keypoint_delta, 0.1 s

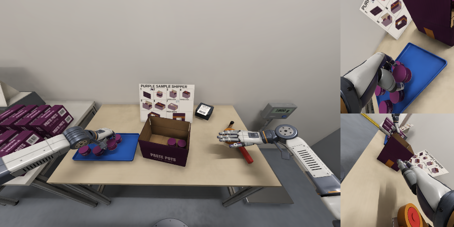R 352 561 330, -27 96 8, -92 -28 28, 28, tips 56 104 75, 27 143 97, 4 150 106, -17 144 98, -39 120 88. L -353 580 372, -10 99 3, -31 0 -95, 32, tips 15 -14 124, 15 -78 125, 6 -44 67, -10 -40 59, -21 -39 54. Base. Head 0 43. Camera 687, 0 68 73, 100 0 0

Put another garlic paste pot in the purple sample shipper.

R500500500505501499497498502t500500500i499499501m500504495l500502497 L540452519506499513499500484t501482497i502518497m500500498r500499498l500500498 B500500500 E501500
